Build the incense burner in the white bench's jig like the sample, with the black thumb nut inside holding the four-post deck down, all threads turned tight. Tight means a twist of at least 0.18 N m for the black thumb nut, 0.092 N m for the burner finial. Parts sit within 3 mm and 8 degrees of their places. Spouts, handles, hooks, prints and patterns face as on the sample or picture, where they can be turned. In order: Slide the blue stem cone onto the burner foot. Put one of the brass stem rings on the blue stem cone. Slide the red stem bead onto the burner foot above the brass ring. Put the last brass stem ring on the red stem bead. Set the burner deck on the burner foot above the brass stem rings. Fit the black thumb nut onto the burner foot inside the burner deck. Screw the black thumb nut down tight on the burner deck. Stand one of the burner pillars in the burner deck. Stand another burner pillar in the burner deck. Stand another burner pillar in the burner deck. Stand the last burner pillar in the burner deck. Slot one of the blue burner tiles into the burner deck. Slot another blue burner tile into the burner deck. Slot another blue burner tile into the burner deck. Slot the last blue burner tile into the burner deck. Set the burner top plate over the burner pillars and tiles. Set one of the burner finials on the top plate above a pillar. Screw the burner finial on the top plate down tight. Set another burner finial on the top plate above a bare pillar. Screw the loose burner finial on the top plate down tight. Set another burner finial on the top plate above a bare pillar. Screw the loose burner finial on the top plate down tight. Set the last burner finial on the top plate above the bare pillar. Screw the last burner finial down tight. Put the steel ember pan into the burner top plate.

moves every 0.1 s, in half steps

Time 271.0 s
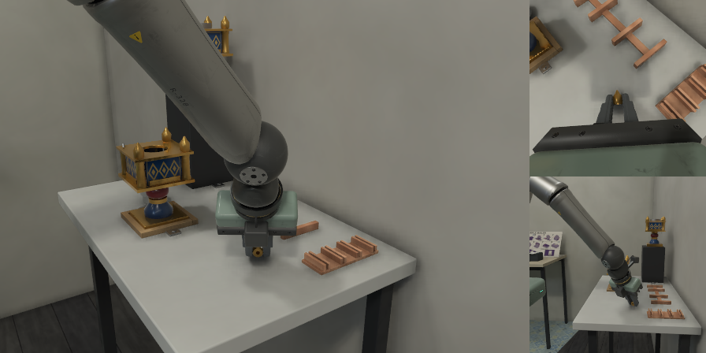C518 R497585413500584554600500499017e447472340

hold
hold
R500500500497500500513
hold
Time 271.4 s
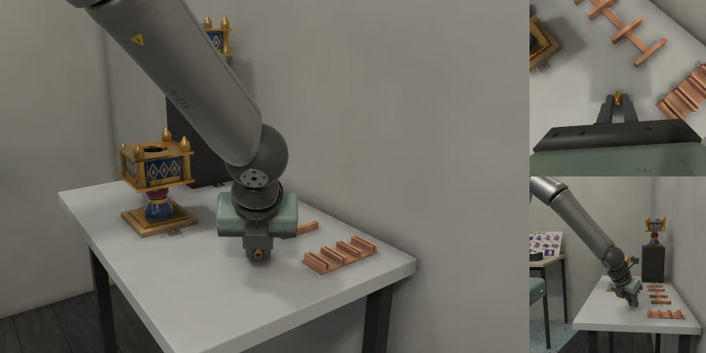C518 R497585413500585553600500499019e447472340

R500500503500500500500
hold
R500500500
R500492497497500500500
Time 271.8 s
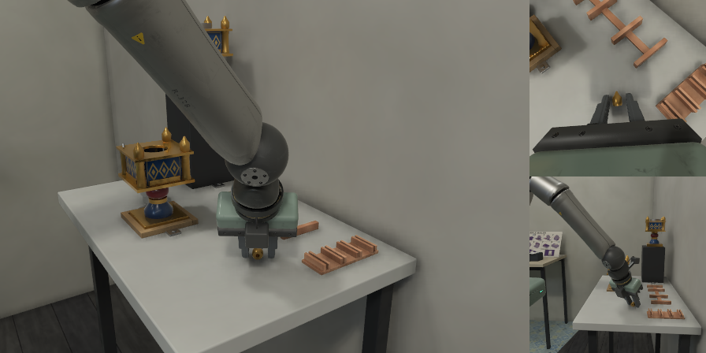C518 R497585413500585553600500499030e447472340

R500486497490500500500
R500488497480498499500
R500492497472498500500
R500494497466500500500
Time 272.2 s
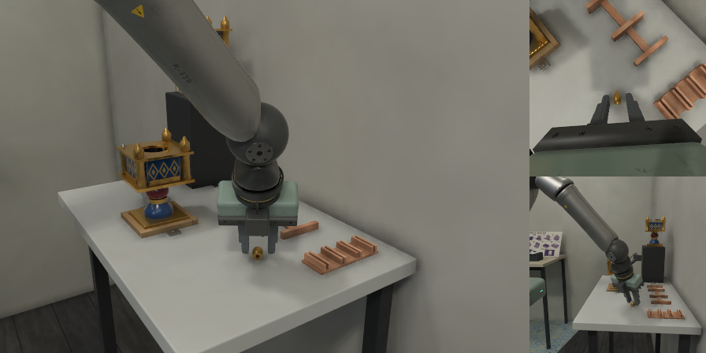C518 R497583412500591541600500500030e443468350

R500494497463500501500
R500494497463500501500
R500494497463500498500
R500494497463500498500
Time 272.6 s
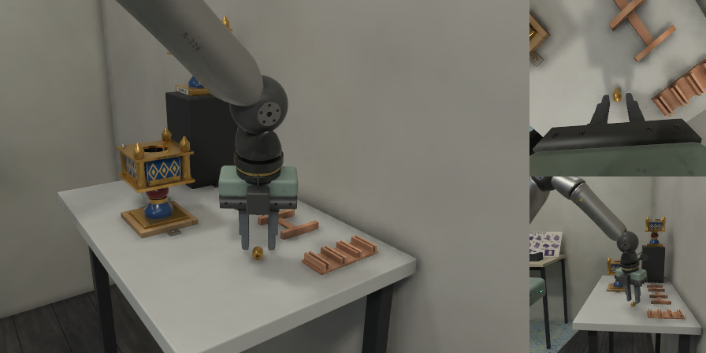C518 R497582412500599515600500500030e437467366

R500496500463500501500
R500496500463500501500
R500496500463500501500
R500496500464500499500
